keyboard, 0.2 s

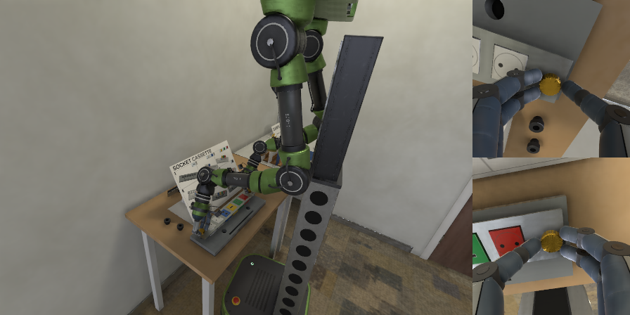R 115 700 991, 2 100 3, 63 -4 78, 20, tips 0 -20 145, 12 18 146, -12 17 146. L -101 700 682, 1 100 4, -37 4 -93, 23, tips 0 20 145, 12 -19 146, -12 -19 146. Base. Camera 1568, 3 46 89, 100 -6 0

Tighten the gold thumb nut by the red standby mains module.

R> d1 s1 q24 z3 L> d1 s1 q24 x6 thumb 0 -4 1 index 0 5 0 middle 0 5 0
